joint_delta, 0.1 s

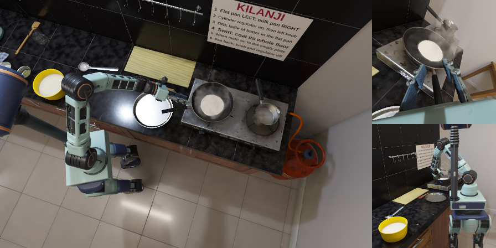R joints -65 37 -23 112 -87 40 -84, 573 256 1028, 83 -26 -50, 13 -77 62, 50. Torso joints 394. Base. Camera 488 -250 2244, 5 28 -96, 98 -18 0

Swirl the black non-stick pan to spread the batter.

R499517496514465491547500 B500500500
